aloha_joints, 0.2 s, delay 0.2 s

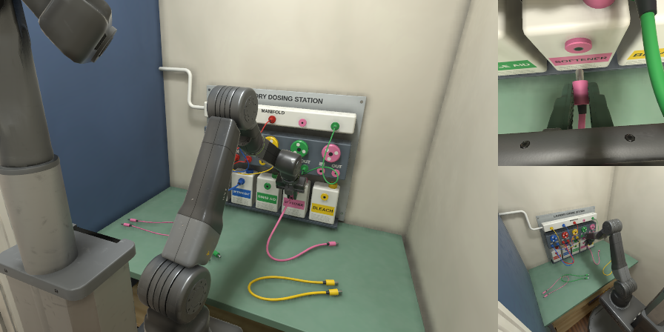R joints 7 40 78 8 29 -12, 700 -131 155, 56 0 -83, -1 -100 0, 16. Torso joints 416. Base. Camera -345 -300 663, 89 31 -35, 34 -94 4
[0.125, 0.690, 1.360, 0.135, 0.508, -0.215, 0.14, 0.416, 0.000, 0.000, 0.000]

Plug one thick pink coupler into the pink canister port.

[0.122, 0.728, 1.285, 0.122, 0.546, -0.200, 0.00, 0.416, 0.000, 0.000, 0.000]
